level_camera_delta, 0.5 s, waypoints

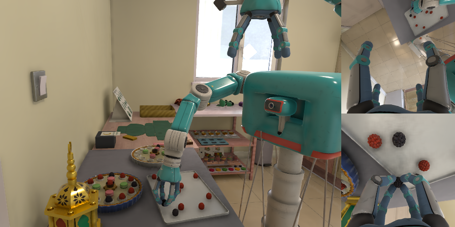R -10 471 732, -16 97 -19, 40 -12 -91, 17, tips 0 -15 123, 16 0 123, 0 15 123, -15 0 123. L 190 -24 544, 0 100 0, -48 0 88, 126, tips 0 73 123, 73 0 123, 0 -73 123, -73 0 123. Base. Camera 1272, 1 21 98, 100 -2 0

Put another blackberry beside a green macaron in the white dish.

R470460588500499499486t500503499i496500498m500495498r504500498 L500499500500500500500
